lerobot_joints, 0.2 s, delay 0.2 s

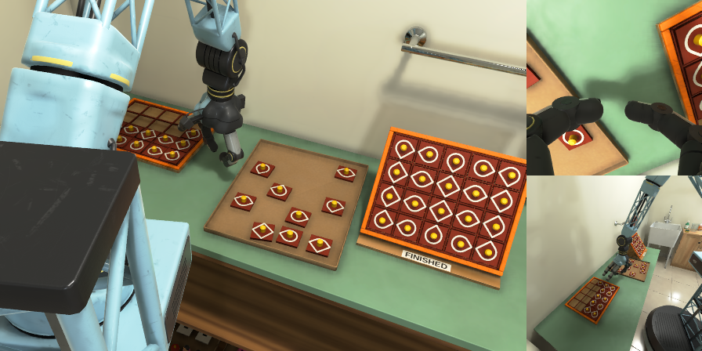R joints 9 41 -1 118 15 18 -66, 633 -82 58, 7 6 -100, 74 67 9, 22, tips 0 -24 158, 30 124 157, 0 22 160, -30 125 157. Torso joints 538. Camera -282 -245 772, 76 4 -64, 9 -100 4
{"j1.pos": 9.2, "j2.pos": 40.7, "j3.pos": -1.1, "j4.pos": 118.3, "j5.pos": 15.0, "j6.pos": 18.4, "j7.pos": -66.5, "grip.pos": 15, "thumb_x.pos": 0.0, "thumb_y.pos": -24.0, "thumb_z.pos": 157.9, "index_x.pos": 30.3, "index_y.pos": 124.4, "index_z.pos": 157.0, "middle_x.pos": 0.0, "middle_y.pos": 21.7, "middle_z.pos": 160.1, "ring_x.pos": -30.3, "ring_y.pos": 125.0, "ring_z.pos": 156.5, "t1.pos": 538.3}

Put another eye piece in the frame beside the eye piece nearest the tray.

{"j1.pos": 19.8, "j2.pos": 38.1, "j3.pos": 1.9, "j4.pos": 127.8, "j5.pos": 14.6, "j6.pos": 12.1, "j7.pos": -73.9, "grip.pos": 14, "thumb_x.pos": 0.0, "thumb_y.pos": -23.6, "thumb_z.pos": 158.0, "index_x.pos": 30.3, "index_y.pos": 124.4, "index_z.pos": 157.1, "middle_x.pos": 0.0, "middle_y.pos": 21.4, "middle_z.pos": 160.0, "ring_x.pos": -30.3, "ring_y.pos": 125.2, "ring_z.pos": 156.6, "t1.pos": 538.2}
